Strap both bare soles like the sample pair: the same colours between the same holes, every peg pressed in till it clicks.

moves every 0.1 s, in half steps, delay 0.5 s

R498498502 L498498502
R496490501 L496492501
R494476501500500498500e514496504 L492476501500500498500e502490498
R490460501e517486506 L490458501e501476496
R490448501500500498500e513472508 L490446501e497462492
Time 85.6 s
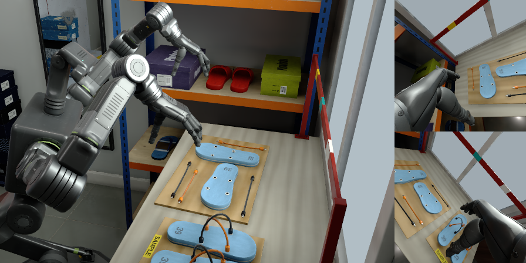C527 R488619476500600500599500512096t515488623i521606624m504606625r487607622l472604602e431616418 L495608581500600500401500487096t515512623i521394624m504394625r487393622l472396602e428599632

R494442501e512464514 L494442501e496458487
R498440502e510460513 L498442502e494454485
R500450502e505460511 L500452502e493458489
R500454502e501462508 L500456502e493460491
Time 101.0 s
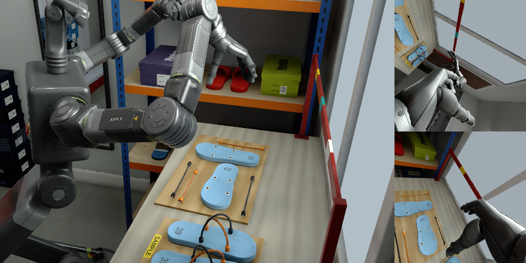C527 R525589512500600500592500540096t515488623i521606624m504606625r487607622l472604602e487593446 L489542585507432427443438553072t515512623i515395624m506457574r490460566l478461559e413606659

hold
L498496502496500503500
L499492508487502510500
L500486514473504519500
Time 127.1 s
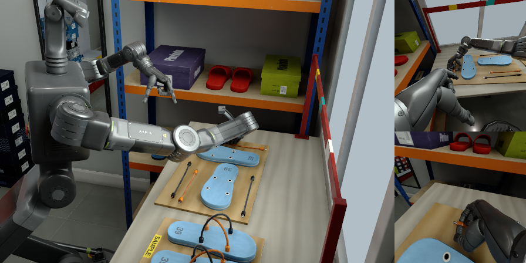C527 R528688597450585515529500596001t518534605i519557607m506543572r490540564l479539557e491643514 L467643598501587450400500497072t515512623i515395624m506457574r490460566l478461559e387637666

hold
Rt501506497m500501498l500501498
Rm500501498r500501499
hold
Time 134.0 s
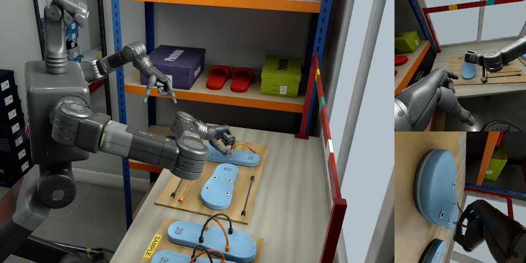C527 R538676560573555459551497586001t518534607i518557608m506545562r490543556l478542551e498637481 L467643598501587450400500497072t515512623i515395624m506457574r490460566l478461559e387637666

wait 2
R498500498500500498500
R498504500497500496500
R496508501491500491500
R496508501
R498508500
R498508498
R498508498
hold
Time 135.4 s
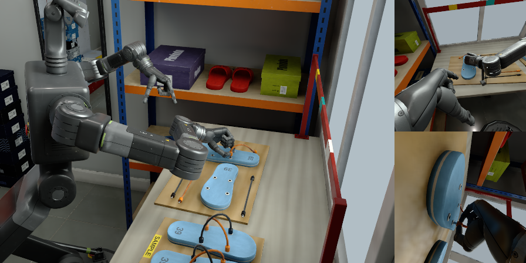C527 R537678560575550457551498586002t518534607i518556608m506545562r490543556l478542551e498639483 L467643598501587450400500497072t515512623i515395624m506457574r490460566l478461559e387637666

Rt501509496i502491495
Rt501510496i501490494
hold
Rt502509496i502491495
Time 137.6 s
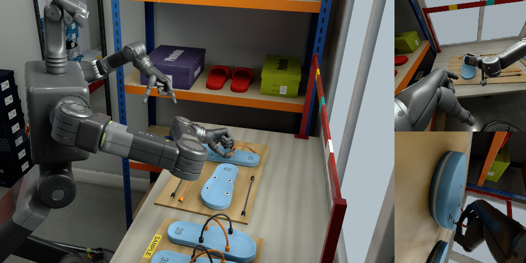C527 R537679560575550457551497586002t518534607i519556608m506545563r490543556l478541551e497639483 L467643598501587450400500497072t515512623i515395624m506457574r490460566l478461559e387637666

hold
Ri504483488
hold
hold
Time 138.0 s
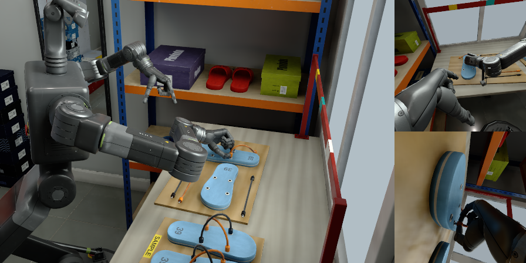C527 R537680560575551458551495586001t517535607i520557608m506545563r490543556l478541551e497640482 L467643598501587450400500497072t515512623i515395624m506457574r490460566l478461559e387637666

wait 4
R500504498502500498500t504519489i504482487
R499508496t505520488i505481486
R499512496504500499500i505481485
R499514496
R499516496502500498500
R499518496502500498500
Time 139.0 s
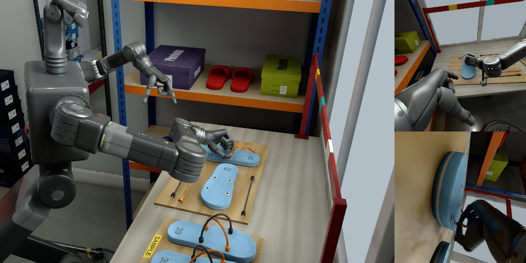C527 R537680560575551459551494586001t517535607i518557608m506545563r490543556l478541551e497640482 L467643598501587450400500497072t515512623i515395624m506457574r490460566l478461559e387637666

R499520496
R499516496
R499514496
hold
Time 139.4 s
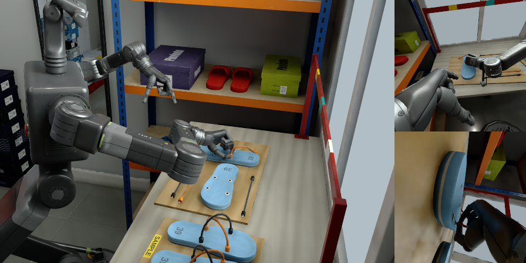C527 R537680560576551460551491586001t517535606i518557608m506545563r490543556l478541551e497641481 L467643598501587450400500497072t515512623i515395624m506457574r490460566l478461559e387637666

hold
R499514496500500502500
hold
hold
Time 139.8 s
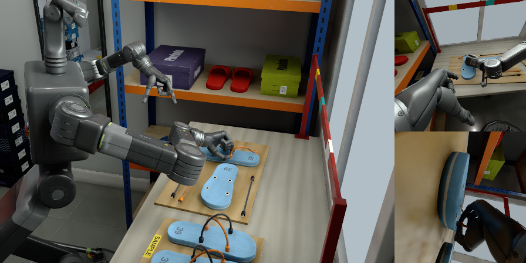C527 R537681560577550461551489586001t517535606i518557608m506545563r490543556l478541551e496642481 L467643598501587450400500497072t515512623i515395624m506457574r490460566l478461559e387637666

hold
hold
hold
hold
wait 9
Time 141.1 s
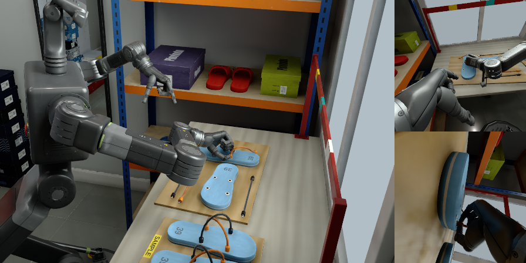C527 R537681560577551461551489585001t517535606i518557608m506545563r490543556l478541551e496642481 L467643598501587450400500497072t515512623i515395624m506457574r490460566l478461559e387637666

hold
hold
hold
hold
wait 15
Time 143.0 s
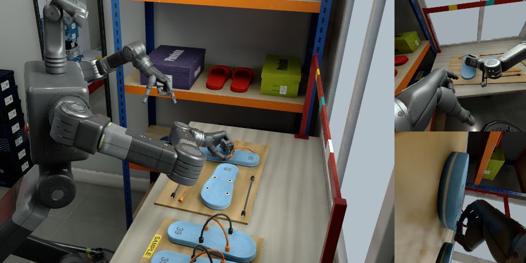C527 R537681560577551461551489585001t517535606i518557608m506545563r490543556l478541551e496642481 L467643598501587450400500497072t515512623i515395624m506457574r490460566l478461559e387637666

hold
hold
hold
Rt506520489i505480484
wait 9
R499506496e502494502
R499500496498500502500t505515493i504484489
R499498496t501505498i501494497
Rt500499500i500501500
hold
Rt500498500i500502500
Rt500497501i500502500
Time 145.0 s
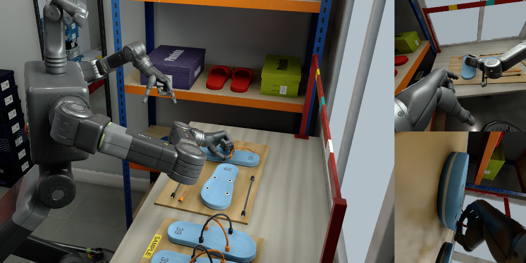C527 R537681560576551461551490585001t517535606i518557608m506545563r490543556l478541551e497642481 L467643598501587450400500497072t515512623i515395624m506457574r490460566l478461559e387637666

Rt500494501i499507500m500499502r500499501l500499501
Ri499508499m500499505r500497503l500499504
Rt500498499i499505499m500498507r500498506l500499503
Rm500499507r500499504l501499506
Ri500499500m500500505r500500503l501499504
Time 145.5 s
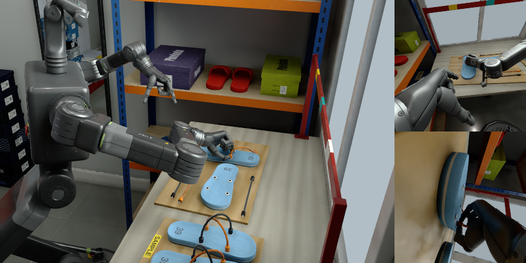C527 R537681559576551460551491586003t517534606i518559609m506545563r490543556l478541551e497641481 L467643598501587450400500497072t515512623i515395624m506457574r490460566l478461559e387637666

R498496500498500502500m500501503r500500502l501499504
R498494500496500503500m500500502r500500502l500500502
R494492501496500501500r500500502
R487488504496500501500m500500501r500500502
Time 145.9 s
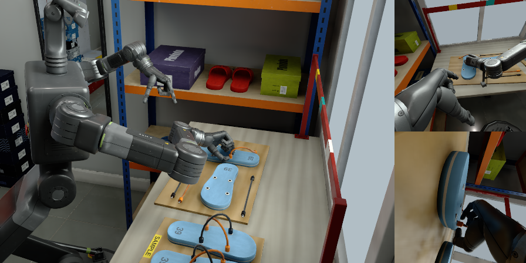C527 R537681559576551460551491585012t517528607i517566608m506544568r490540560l478540554e497641481 L467643598501587450400500497072t515512623i515395624m506457574r490460566l478461559e387637666

R478482511r500500502
R472474515498500502500
R470462516499500504500
R472446515501500508500
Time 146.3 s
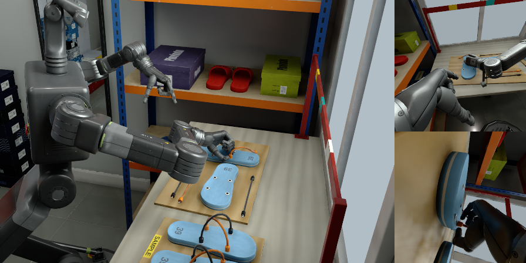C527 R537681559576551459551493586011t517528606i517566608m506544573r490540563l479539559e497640481 L467643598501587450400500497072t515512623i515395624m506457574r490460566l478461559e387637666

R481428510504500515500e509464507
R487416504508500517500e510456497
R496414499508500519500e511456493
R498422498508500519500e507464493
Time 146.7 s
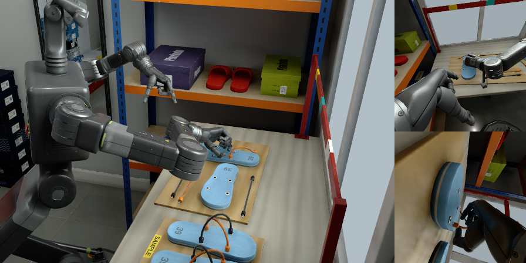C527 R533678561575551458551495586011t517529606i517565608m506543574r490540566l478539560e497639484 L467643598501587450400500497072t515512623i515395624m506457574r490460566l478461559e387637666

R500440498504500515500e504470497
R500456498503500508500
R500480498
R500490498500500502500
